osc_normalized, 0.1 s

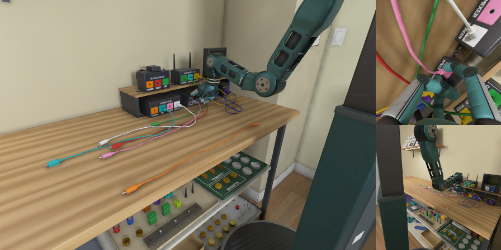R 568 125 35, 68 18 -71, 68 18 71, 29, tips 0 29 106, 17 10 152, -17 10 153. Base. Camera -311 623 370, 81 -41 -42, -45 -89 1

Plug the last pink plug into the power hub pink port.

[-0.084, -0.022, 0.031, 0.000, 0.000, 0.000, 0.61, 0.000, 0.000, 0.000, 0.000, 0.000, 0.000, 0.000, 0.000, 0.000, 0.000, 0.000, 0.000]
